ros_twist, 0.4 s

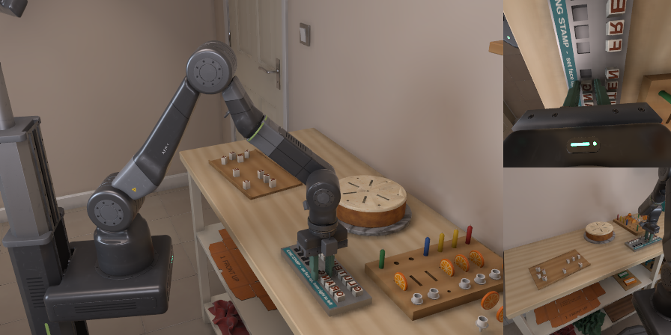R 555 -156 34, 0 0 -100, 96 29 0, 27. Base. Camera 340 -1179 802, 5 91 -42, 100 -7 -4

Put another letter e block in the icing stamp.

twist: {linear: {x: -0.005, y: 0.012, z: 0.052}, angular: {x: 0.00, y: 0.01, z: 0.02}}
gripper: {position: 0.027}
cmd_vel: {linear: {x: 0.000, y: 0.000}, angular: {z: 0.000}}
